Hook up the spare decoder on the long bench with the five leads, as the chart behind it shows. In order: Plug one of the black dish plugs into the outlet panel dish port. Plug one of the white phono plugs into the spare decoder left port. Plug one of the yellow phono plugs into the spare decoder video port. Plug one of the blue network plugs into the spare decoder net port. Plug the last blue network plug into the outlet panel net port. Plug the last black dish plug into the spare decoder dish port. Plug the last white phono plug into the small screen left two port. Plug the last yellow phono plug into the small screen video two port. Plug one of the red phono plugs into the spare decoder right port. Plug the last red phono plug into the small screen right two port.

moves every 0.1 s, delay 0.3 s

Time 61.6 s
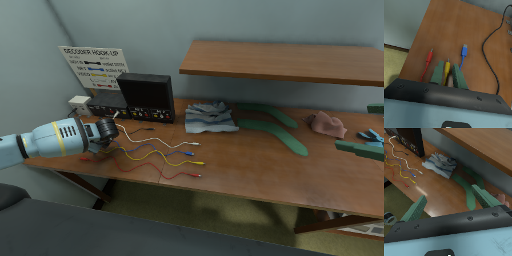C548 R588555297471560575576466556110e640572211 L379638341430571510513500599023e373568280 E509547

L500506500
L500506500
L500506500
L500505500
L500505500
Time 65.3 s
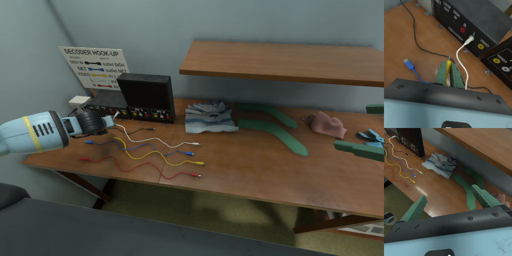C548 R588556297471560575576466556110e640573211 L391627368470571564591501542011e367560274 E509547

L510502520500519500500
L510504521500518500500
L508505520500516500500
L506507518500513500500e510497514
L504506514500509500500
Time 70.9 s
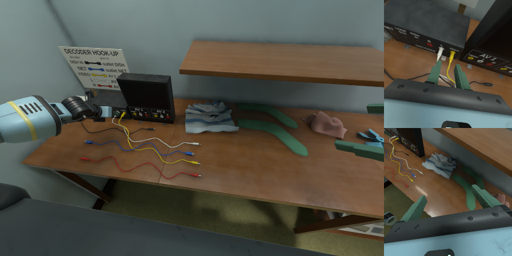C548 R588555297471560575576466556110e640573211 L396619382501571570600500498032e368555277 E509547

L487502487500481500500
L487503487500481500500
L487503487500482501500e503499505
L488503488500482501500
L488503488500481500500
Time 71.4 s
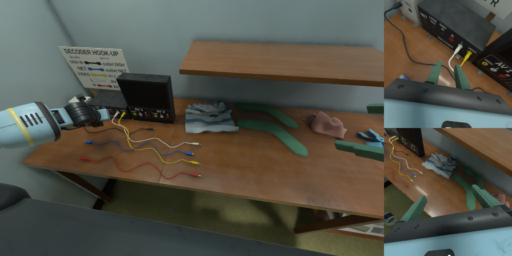C548 R588555297471560575576466556110e640573211 L389620374477571567594500533032e366557273 E509547

L488505487500481500500
L487503487500481500500
L487503488500482500500
L488504488500482501500
L488506487500481501500
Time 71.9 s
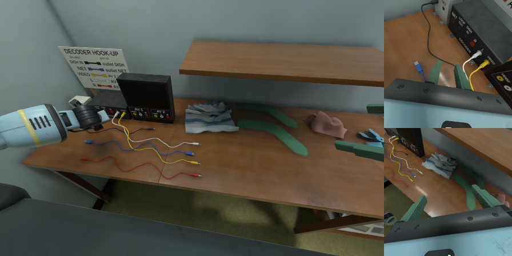C548 R588555297471560575576466556110e640573211 L382622367455570555577500563032e367557275 E509547

L488506486500481500500
L488506487500481500500
L488507487500481501500
L488510486500482501500
L488512487500482500500e506503507
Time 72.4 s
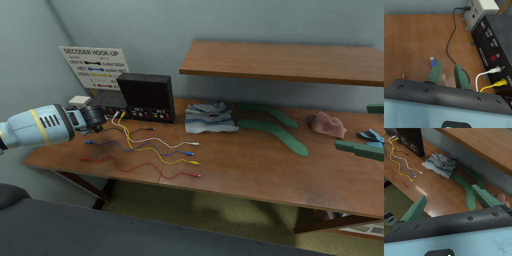C548 R588555297471560575576466556110e640573211 L375625360439570536551500586032e370560278 E509547

L488515490500485500500
L489518493500489500500
L491519496500494500500
L495516499500498500500
L498509500
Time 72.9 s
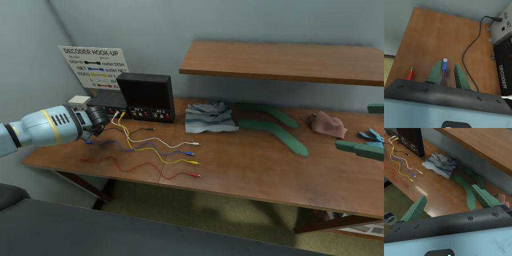C548 R588555297471560575576466556110e640572210 L368631353430570515521500598032e373562282 E509547

hold
hold
hold
L499501500500500500494
L499503501
L499504501
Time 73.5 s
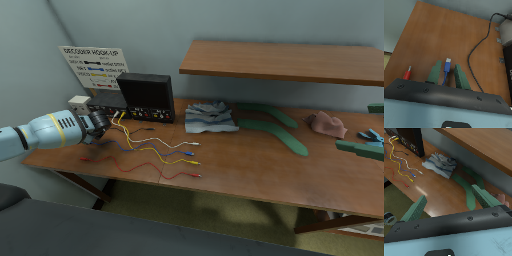C548 R588555297471560575576466556110e640572211 L366636353429570513518500598032e375565283 E509547

L498505500
L498505500
L499505501500501500500
L500505501
L499505500
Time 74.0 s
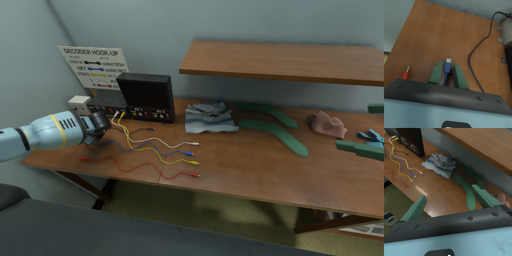C548 R588555297471560575576466556110e640572210 L365638353429570513518500598026e375566283 E509547

L499505500
L500505500
L500505500
L500505500
L500505500
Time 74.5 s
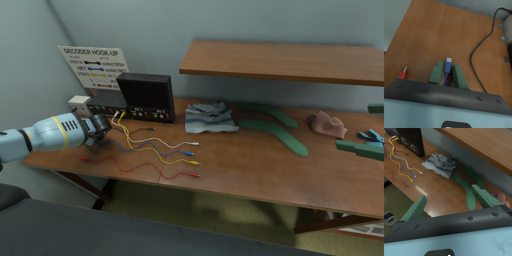C548 R588555297471560575576466556110e640572211 L365641353429570513518500598026e376567284 E509547

L500505500
L500500500
hold
hold
hold
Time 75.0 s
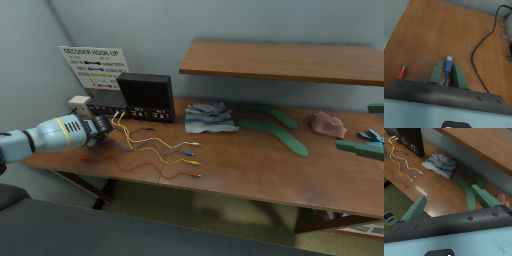C548 R588555297471560575576466556110e640572211 L365643353429569513518500598026e376568284 E509547

hold
hold
L499500500500500500474
hold
hold
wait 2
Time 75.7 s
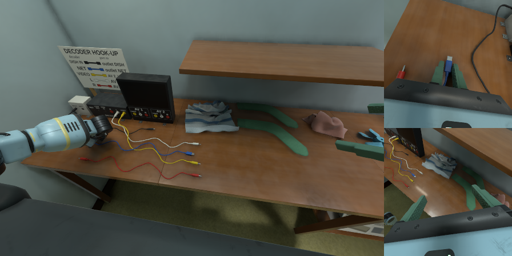C548 R588555297471560575576466556110e640572210 L365643353429570513519500598015e376568284 E509547

L501495501500502500500
L501486502500505500500
L503480505500509500500
L504480508500513500500
L505483510500516500500
L505486510500517500500
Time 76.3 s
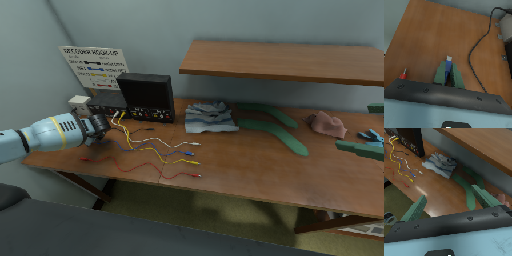C548 R588555297471560575576466556110e640572210 L365639354430570517524500597014e375566283 E509547

L506490511500518500500
L506492511500518500500
L506493510500517500500
L507494510500517500500
L507495510500517500500
